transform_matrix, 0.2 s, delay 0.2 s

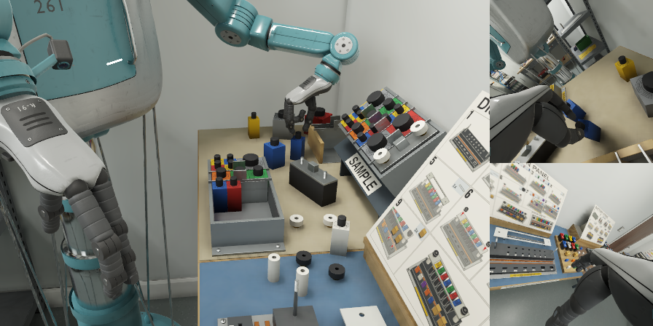R 507 -254 272, 0 0 -100, 100 0 0, 96, tips 15 -12 123, 21 106 124, 4 106 125. L 272 469 90, -1 1 -100, 50 86 0, 11, tips 15 -28 124, 15 -65 126, 7 -43 74. Base. Camera 814 -390 512, -57 68 -46, 77 64 -1
right matrix: 0.000 1.000 0.000 0.507 1.000 0.000 0.000 -0.254 0.000 0.000 -1.000 0.272; gripper: 0.096; thumb: 0.015 -0.012 0.123; index: 0.021 0.106 0.124; middle: 0.004 0.106 0.125
left matrix: -0.864 0.503 -0.007 0.272 0.503 0.864 0.007 0.469 0.009 0.002 -1.000 0.090; gripper: 0.011; thumb: 0.015 -0.028 0.124; index: 0.015 -0.065 0.126; middle: 0.007 -0.043 0.074
base: 0.000 0.000 0.000

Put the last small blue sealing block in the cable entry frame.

right matrix: 0.000 1.000 0.000 0.507 1.000 0.000 0.000 -0.253 0.000 0.000 -1.000 0.272
left matrix: -0.864 0.503 -0.006 0.272 0.503 0.864 0.006 0.469 0.008 0.002 -1.000 0.077; gripper: 0.012; index: 0.015 -0.066 0.126
